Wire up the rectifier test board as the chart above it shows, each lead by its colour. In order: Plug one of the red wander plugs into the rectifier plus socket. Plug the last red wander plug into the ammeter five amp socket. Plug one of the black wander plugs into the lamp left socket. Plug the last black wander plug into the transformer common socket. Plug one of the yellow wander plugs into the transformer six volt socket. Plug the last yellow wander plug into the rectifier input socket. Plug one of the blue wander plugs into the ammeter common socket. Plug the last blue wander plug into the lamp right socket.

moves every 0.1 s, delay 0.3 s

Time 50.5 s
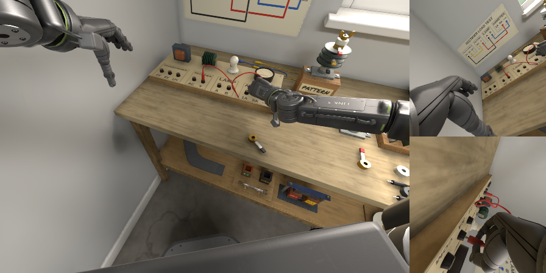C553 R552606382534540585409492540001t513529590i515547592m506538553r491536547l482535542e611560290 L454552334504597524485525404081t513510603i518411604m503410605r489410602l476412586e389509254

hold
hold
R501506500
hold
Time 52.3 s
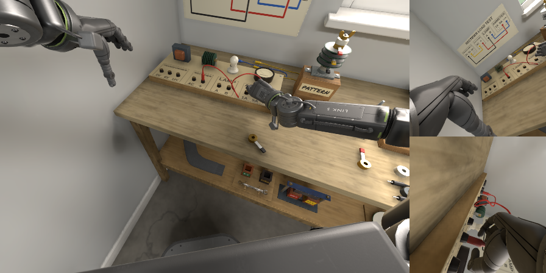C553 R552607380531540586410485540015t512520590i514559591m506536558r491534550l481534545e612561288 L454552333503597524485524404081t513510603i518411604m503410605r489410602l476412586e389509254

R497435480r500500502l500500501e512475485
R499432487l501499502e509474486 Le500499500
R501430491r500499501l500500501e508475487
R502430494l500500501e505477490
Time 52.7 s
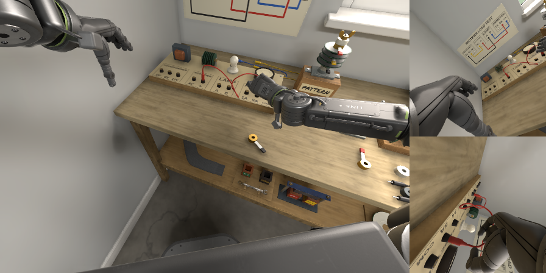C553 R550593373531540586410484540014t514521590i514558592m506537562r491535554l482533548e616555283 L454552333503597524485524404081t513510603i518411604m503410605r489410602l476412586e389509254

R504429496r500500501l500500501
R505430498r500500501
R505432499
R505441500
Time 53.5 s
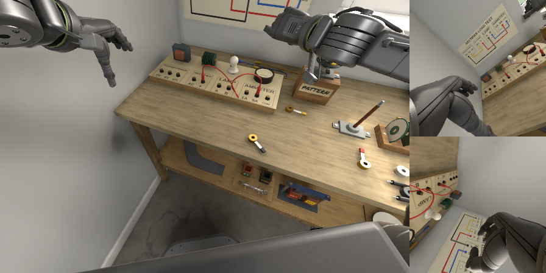C553 R552549371531540586410485540014t514521590i514558592m506537562r491534555l482533550e618542278 L454552334503597524485524404081t513510603i518411604m503410605r489410602l476412586e389508254

hold
hold
B500500499
B502499492
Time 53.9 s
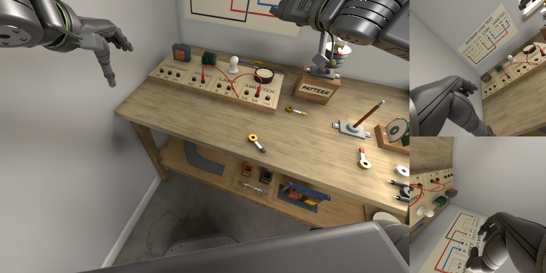C553 R553543371531540586410484540014t514521590i514558592m506537562r491534555l482533550e618541279 L454552334503597524485524404081t513510603i518411604m503410605r489410602l476412586e389508254

B506498480
B511497464
B515496451
B519495440
B521494432
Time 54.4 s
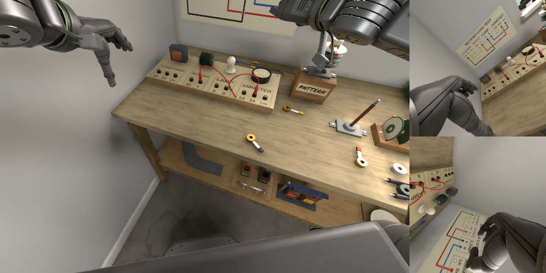C553 R553543371531539586410484540014t514521590i514558592m506537562r491534555l482533550e619541278 L455552334504597524485525404081t513510603i518411604m503410605r489410602l476412586e390509258

R501499498 B522493426
B522492424
B522492426
B521493432
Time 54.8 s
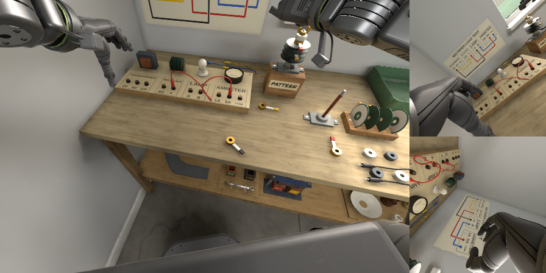C553 R553543371531540586410485540014t514521590i514558592m506537562r491534555l482533550e620541277 L455552334504597524485524404081t513510603i518411604m503410605r489410602l476412586e391508258

B518495440
B515496451
B511497464
B506498479
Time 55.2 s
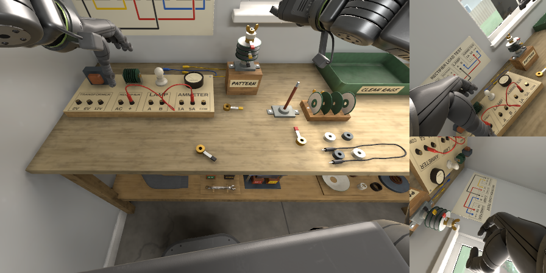C553 R553543371531540586410484540014t514521590i514558592m506537562r491534555l482533550e619541277 L454552333503597524485524404081t513510603i518411604m503410605r489410602l476412586e390508257

hold
hold
hold
hold
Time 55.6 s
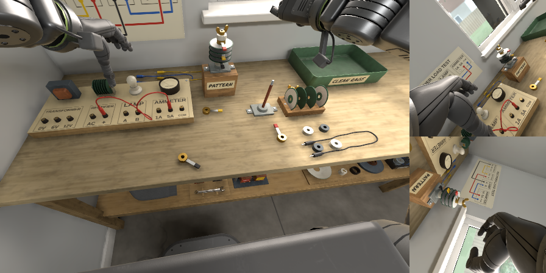C553 R553543371531540586410484540014t514521590i514558592m506537562r491534555l482533550e618541278 L454552333503597524485524404081t513510603i518411604m503410605r489410602l476412586e389508253

hold
hold
hold
hold
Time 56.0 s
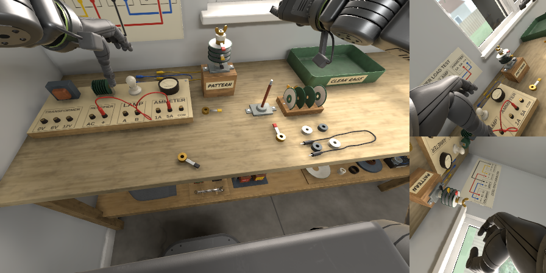C553 R553543371531540586410484540014t514521590i514558592m506537562r491534555l482533550e618541279 L454552334504597524485525404081t513510603i518411604m503410605r489410602l476412586e389508254

R509509488495505507500t500501500i500499500
R519520479489510513500t501506499i501494498r500500499l501500499
R526529471484514519500t501502500i500498500r500499500l501500500
R529532468483515521500t501505499i501495498r500500499l500500499
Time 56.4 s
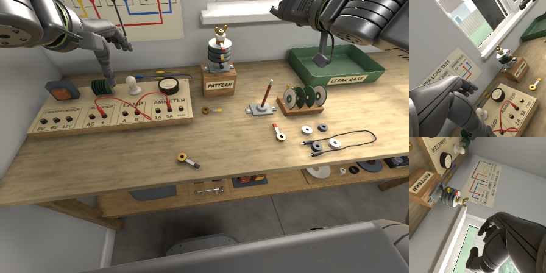C553 R553543371531540586410484540014t514521590i514558592m506537562r491534555l482533550e618541278 L454552334503597524485525404081t513510603i518411604m503410605r489410602l476412586e389508254

R529533468482515521500t501511496i502490495m500500498r500500498l500500498
R528534469482515521500t500499500i500499500m500500501r500500501l500500501
R528535470482516521500i499504502r500500501l500500501
R528536470482516521500t499493503
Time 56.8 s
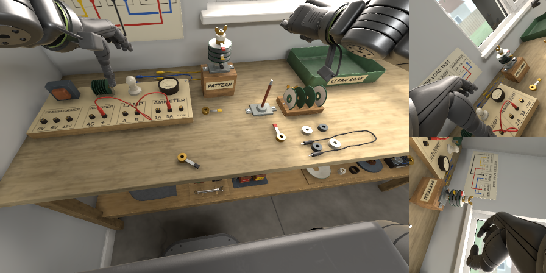C553 R561553362533560573421474556007t515526590i515553590m506537562r491534555l482533550e623546269 L454552334504597524485524404081t513510603i518411604m503410605r489410602l476412586e389508254

R528537470482516521500
R527537471482515521500
R527538472483515521500
R526540473482515521500
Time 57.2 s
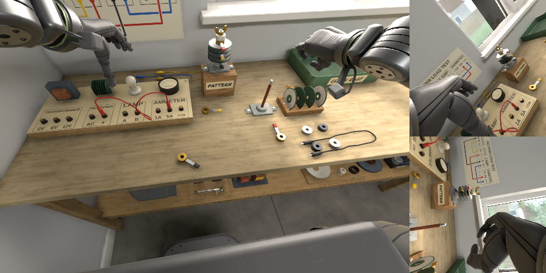C553 R570566351527580554440470574009t515524590i515554591m506537563r491534555l482533550e626551258 L454552334504597524485524404081t513510603i518411604m503410605r489410602l476412586e389508254

R526541473482516521500e502514467
R525543474482516520500e500513471
R523544476482516520500e500514472
R522546477483515521500
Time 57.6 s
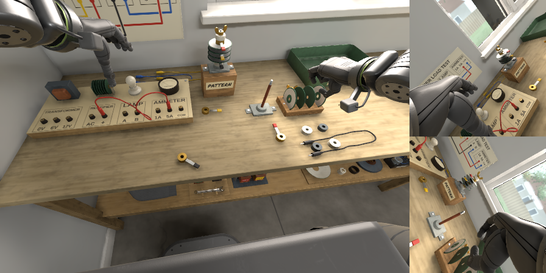C553 R579580341512594533461475588010t514524591i515555591m506537563r491534555l482533550e627556246 L454552334504597524485524404081t513510603i518411604m503410605r489410602l476412586e389509254

R519548480483515521500
R517549482483515520500
R512548487487512515500
R507543491491508510500
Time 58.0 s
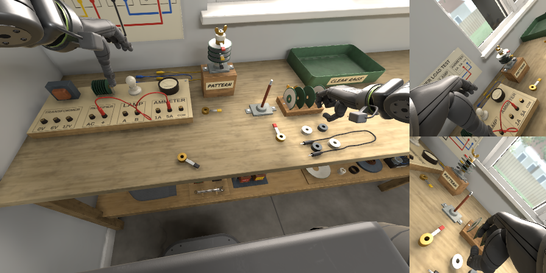C553 R586595333493599513483486598010t514524591i515555591m506537563r491534555l482533550e627560237 L454552334504597524485524404081t513510603i518411604m503410605r489410602l476412586e389509254

R503529494
hold
hold
hold
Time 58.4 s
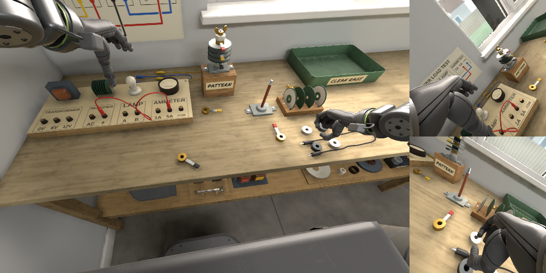C553 R589611329477597500497499600010t514524591i515555591m506537563r491534555l482533550e627559236 L454552334503597524485524404081t513510603i518411604m503410605r489410602l476412586e389509254

hold
R495504499
R490509499
R486514498
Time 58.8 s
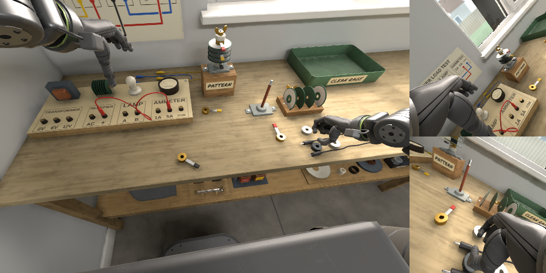C553 R590613328476597500497500600010t514524591i515555591m506537563r491534555l482533550e627559235 L454552334503597524485524404081t513510603i518411604m503410605r489410602l476412586e389509254

R486515498e500502509
R489515498
R494515498
R498514499
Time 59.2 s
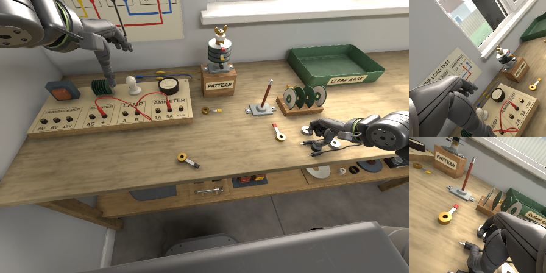C553 R586617328476597499497500600010t514524591i515555591m506537563r491534555l482533550e627559238 L454552334503597524485524404081t513510603i518411604m503410605r489410602l476412586e389509254

R500511499
R500506499
R499503499
hold
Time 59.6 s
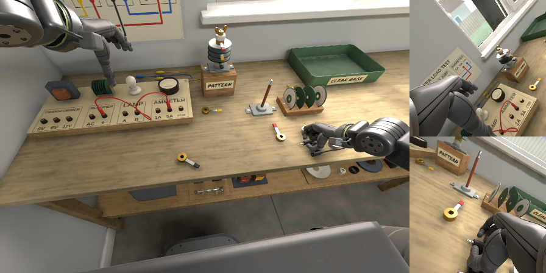C553 R585622328476597500497500600010t514524591i515555591m506537563r491534555l482533550e627559239 L454552334503597524485524404081t513510603i518411604m503410605r489410602l476412586e389508254

hold
hold
hold
Rt500503500i500498501
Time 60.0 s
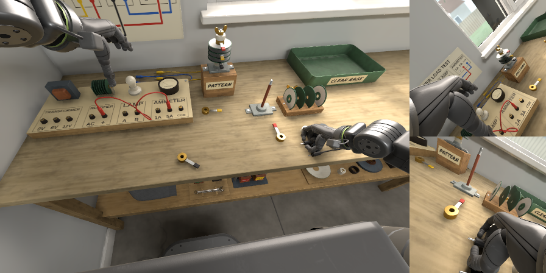C553 R585623328476597499497500600010t514524591i515555591m506537563r491534555l482533550e627559240 L454552334503597524485524404081t513510603i518411604m503410605r489410602l476412586e389508254

Rt500505500i500496501
R500499499i500495500
Ri501494500
Rt500498499i500498499
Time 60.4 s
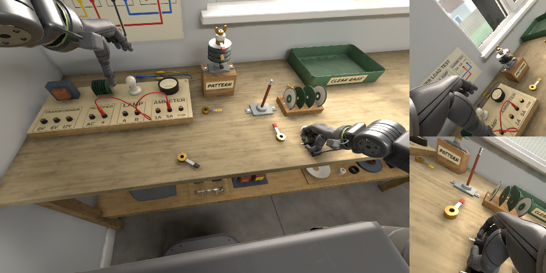C553 R585623328476597499497500600007t514526591i515553592m506537563r491534555l482533550e627559240 L454552334503597524485524404081t513510603i518411604m503410605r489410602l476412586e389508254

Rt501500498i501497498m500500499
Rt501505497i501495497m500500497r500500498l501500498
Rt501508496i501493496
Ri501494497m500500497r500500497
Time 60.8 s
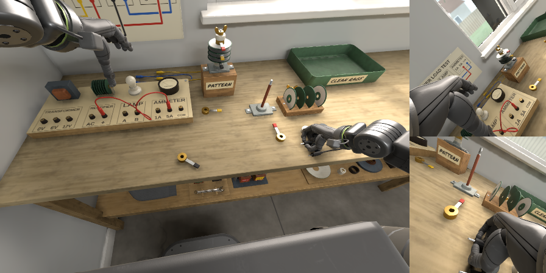C553 R585623328476597499497500600005t514526590i515550592m506537562r491534555l482533550e627559240 L454552334503597524485524404081t513510603i518411604m503410605r489410602l476412586e389508254

Rt501508497i502493497m500500497l501500498
Rr500500498
Rm500500497r500500498l500500498
R499499499i500492496r500500498l500500498
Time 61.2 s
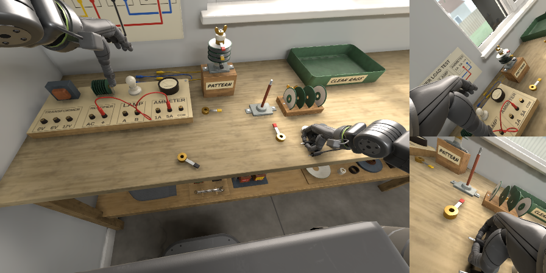C553 R585623328476597499497500600002t515528589i516549591m506537559r492534553l483533548e627559240 L454552334503597524485524404081t513510603i518411604m503410605r489410602l476412586e389508254

R496498498500499500500
R492497497500498500500t501508497m500500498r500500498l500501498
R486497495500495500500
R481497493500493500500
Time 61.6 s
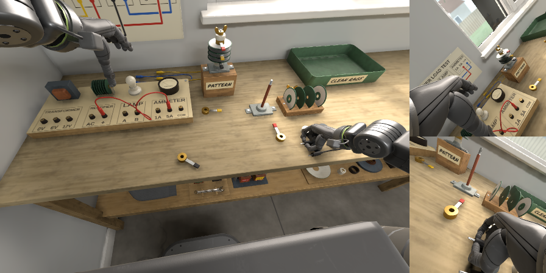C553 R585623328476597499497500600002t515528590i515548591m506537556r492534551l482533545e627559240 L454552334503597524485524404081t513510603i518411604m503410605r489410602l476412586e389508254

R478498492500492500500m500501498r500501498l500501499
R477499492500491501500
R480501493500492501500
R485502494500494500500
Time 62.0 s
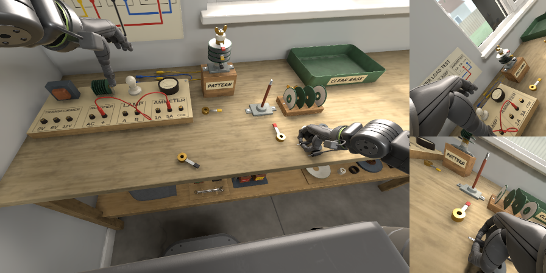C553 R579622326476597498490500600002t515528590i515548591m506537554r492534549l482534544e627559241 L454552334503597524485524404081t513510603i518411604m503410605r489410602l476412586e389508254

R491501496
hold
hold
hold
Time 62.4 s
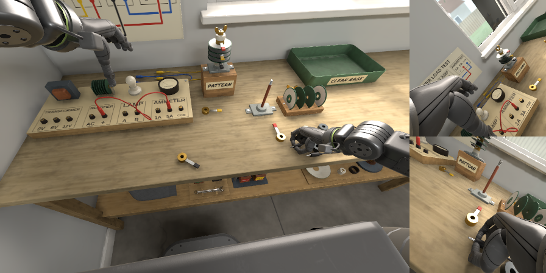C553 R574622324476597496483500599002t515528590i515548591m506538553r492534548l482534543e627558243 L454552334503597524485524404081t513510603i518411604m503410605r489410602l476412586e389508254

hold
Rt500506497i501494497r500501500
Rt500502499i500498499
Rt500499500i500501500r500499500
Rt500499500i500501500r500499500
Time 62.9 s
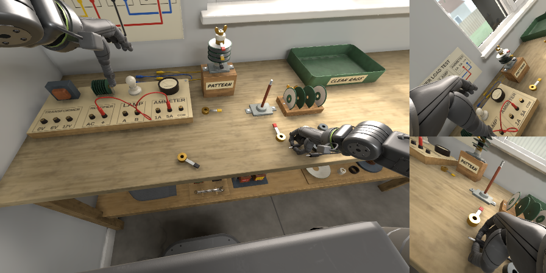C553 R574622324476597496483500598002t515528590i515548591m506538553r492534548l482534543e627558243 L454552334503597524485524404081t513510603i518411604m503410605r489410602l476412586e389508254

Rt500498500i500502500
Rt500498500i500502500
Rt500494501i499507499m500500501r500500501l500500501
Rt500496500i499506500m500499505l500499503
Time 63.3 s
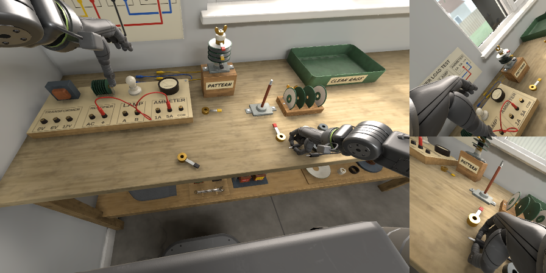C553 R574622324476597496483500599005t515527590i515550592m506538553r492534548l482534543e627558243 L454552334503597524485524404081t513510603i518411604m503410605r489410602l476412586e389508254

Rm500498506r500500504
Rm500499506l501498503
Rm499500505l501499503
Rr500500502
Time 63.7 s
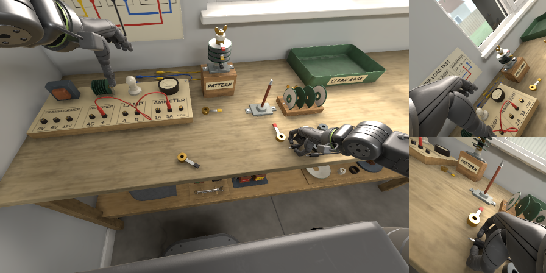C553 R574622324476597496483500599012t515522590i514556591m506537555r492534549l482534545e627558243 L454552334503597524485524404081t513510603i518411604m503410605r489410602l476412586e389508254

R499500499500500501500
R500500499499499503500m500500501r500500502l500500501
R502499500498497507500l500500501
R505499501497495512500r500500502l500500501
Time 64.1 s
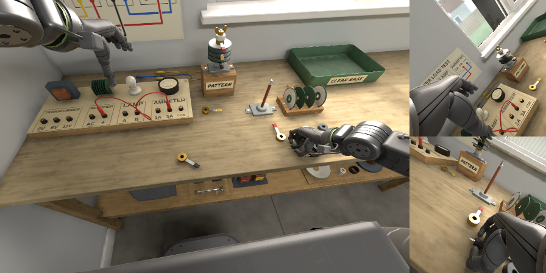C553 R574622324476597496483500599012t515522590i514557592m505536561r492534553l482533548e627558243 L454552334503597524485524404081t513510603i518411604m503410605r489410602l476412586e389508254

R508499502496494516500l500500501e500501499
R509500502496494518500e500503500
R508500503497494517500e500503503
R505500502498496513500e500502504
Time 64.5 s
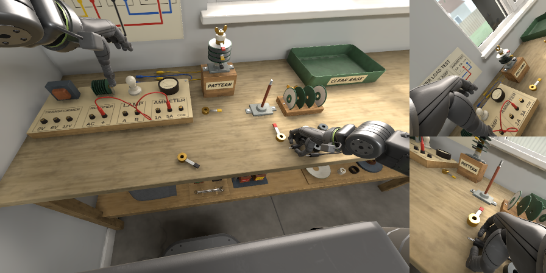C553 R574623324468594492479501598012t515522590i514557592m505536562r492534555l482533549e627558243 L454552334503597524485524404081t513510603i518411604m503410605r489410602l476412586e389508254

Re500500503
hold
hold
hold
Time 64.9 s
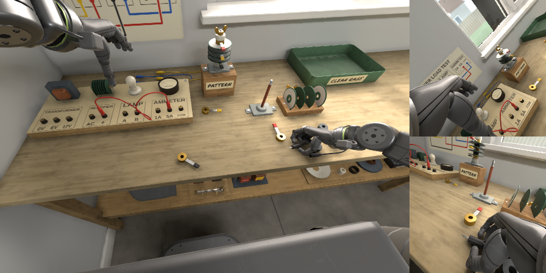C553 R576623325453587486473500596012t515522590i514557592m505536562r492534555l482532550e627559243 L454552334503597524485524404081t513510603i518411604m503410605r489410602l476412586e389508254

hold
hold
Rt500504500i501495500
hold
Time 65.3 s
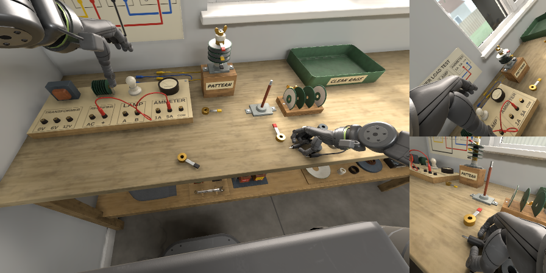C553 R577623325451586486473500596012t515522590i514557592m505536562r492534555l482532550e627559244 L454552334503597524485525404081t513510603i518411604m503410605r489410602l476412586e389509254

Rt500504500i501495500
Ri500495500
Rt500502500i500495500
Rt500502500i500495500
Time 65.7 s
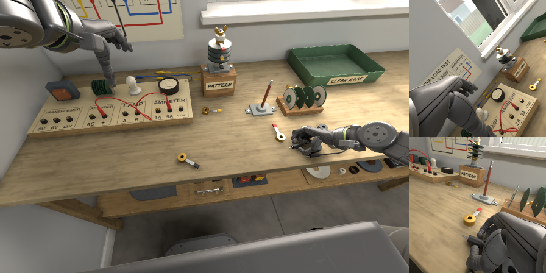C553 R576623325451586486473500596007t515525590i515553592m505536562r492534555l482532550e627559244 L454552334503597524485524404081t513510603i518411604m503410605r489410602l476412586e389509254

Rt500499500i500499499
Rt500505497i501493496m500500499l500500499
Rt501514493i503486491m500500498r500500498l501500498
Rt503520488i505481486m500500497
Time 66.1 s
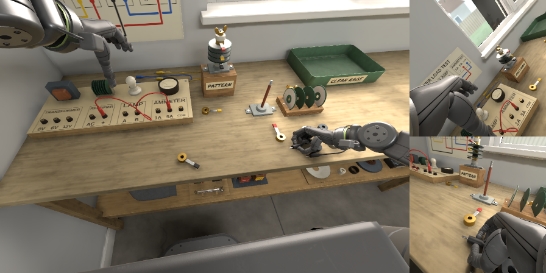C553 R576623325451586486473500596004t515527591i515549593m505536562r492534555l482532550e627559244 L454552334503597524485524404081t513510603i518411604m503410605r489410602l476412586e389509254

Rt503520489i504482487m500500497r500500497l501500498
Rm500500497l501500498
R499497499m500500497r500500498
R499494499r500500498l500500498
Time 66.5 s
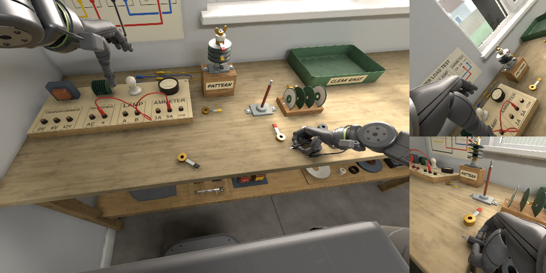C553 R576623325451586486473500596002t515528590i516547591m505536559r492534553l483533548e627559244 L454552334503597524485524404081t513510603i518411604m503410605r489410602l476412586e389509254

R500489499m500500497r500500498l500500498
R500482499
R500475499m500500498r500500498l500501498
R499470499
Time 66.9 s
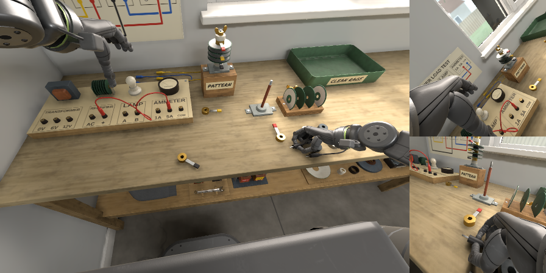C553 R576622325452586486473500596001t515528590i516547591m505536556r492534551l483533546e627559243 L454552334503597524485524404081t513510603i518411604m503410605r489410602l476412586e389509254

R499470499m500501499r499501498
R499479499
hold
hold
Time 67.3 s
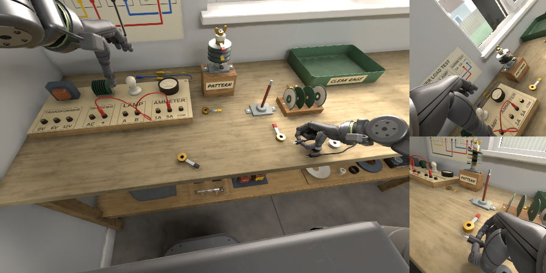C553 R577614325452586486473500596001t515528590i516547591m505536554r492534549l482533544e627559240 L454552334503597524485524404081t513510603i518411604m503410605r489410602l476412586e389509254

hold
hold
hold
hold
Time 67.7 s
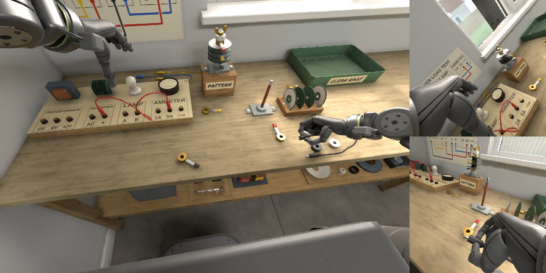C553 R576610325451586486473500596002t515528590i516547591m505537553r491534548l482534544e627559240 L454552334503597524485524404081t513510603i518411604m503410605r489410602l476412586e389509254

R499499499
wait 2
R499478501508495493500
R499458504515490487500t502519488i504481486m500501499r500501499l500501499
R500441505521487482500e499502494
R500437505523486480500e500502495
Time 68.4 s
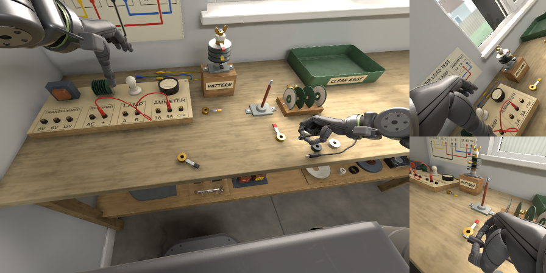C553 R576610325452586486473500596002t515528590i516547591m505537553r491534548l482534544e627559239 L454552334503597524485524404081t513510603i518411604m503410605r489410602l476412586e389509254

R501436505524485480500e500502499
R501436506524485480500e500501505
R501436506524485480500e500499509
R500436505523485480500e501497511
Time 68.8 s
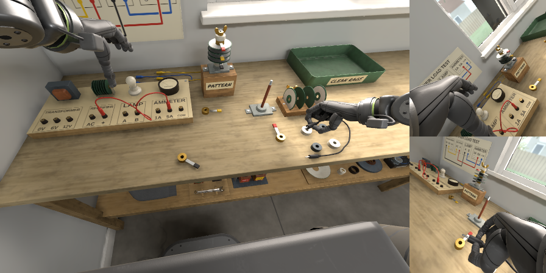C553 R577592328471596502458486590002t515528590i516547591m505538552r492535547l482535543e627559237 L454552334503597524485524404081t513510603i518411604m503410605r489410602l476412586e389509254

R501436503523485480500e501495512
R502435502523485480500e501495514
R503434499524485480500e500494515
R503433497524485480500e500493516
